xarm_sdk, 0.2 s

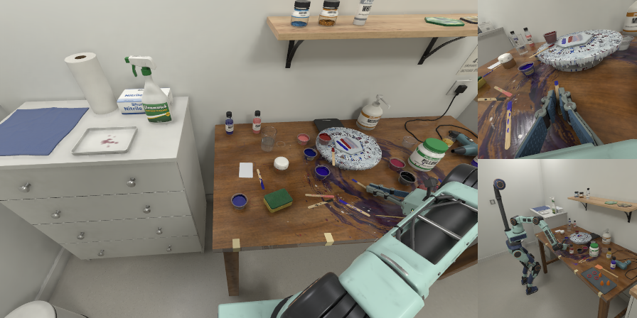R 476 -441 27, 78 45 -43, 50 -87 1, 10. Base. Head -4 45. Camera 1 129 706, 71 -5 -71, -7 -100 0
arm.set_servo_cartesian([476.4, -440.9, 27.2, 178.6, -64.6, 31.4])
arm.set_gripper_position(60)
base.move(0.0, 0.0, 0.0)
head.move(-4.0, 44.9)

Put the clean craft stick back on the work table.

arm.set_servo_cartesian([476.4, -440.9, 24.3, 178.6, -64.6, 31.4])
arm.set_gripper_position(57)
base.move(0.1, -0.1, 0.0)
